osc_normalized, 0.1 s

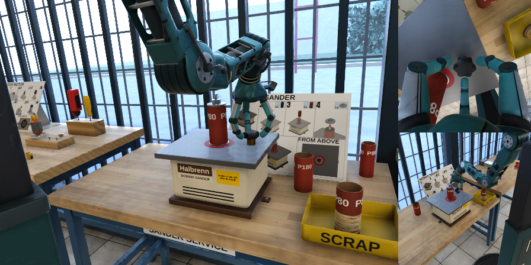R 531 126 928, 0 0 -100, -65 -76 0, 54, tips 0 -37 152, 30 17 152, -30 18 152. Base. Camera -119 -387 1168, 64 72 -27, 73 -68 -8

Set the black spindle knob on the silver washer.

[0.000, 0.000, 0.000, 0.000, 0.004, -0.004, 0.26, 0.000, -0.008, 0.007, 0.027, 0.013, 0.009, -0.024, 0.013, 0.009, 0.000, 0.000, 0.000]
